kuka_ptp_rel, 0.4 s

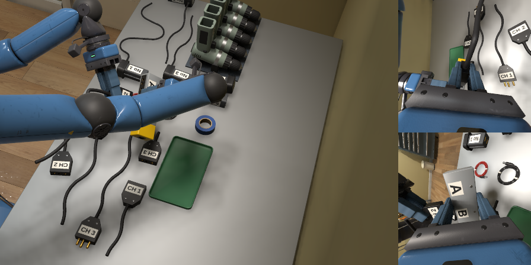R joints 2 54 29 43 -107 124, 630 -92 158, -35 67 -66, 72 -26 -65, 56. L joints -14 24 95 49 -104 51, 522 -63 209, -10 -73 -68, -35 66 -66, 19. Torso joints 677. Camera 146 -894 1273, 38 46 -80, 83 -55 8

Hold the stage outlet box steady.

R: PTP_REL {A1 0.04, A2 0.12, A3 -0.29, A4 -0.02, A5 0.09, A6 -0.14}
R: GRIP(45.8)
L: PTP_REL {A1 -0.18, A2 0.64, A3 -2.07, A4 -0.34, A5 1.04, A6 -0.99}
L: GRIP(0.0)
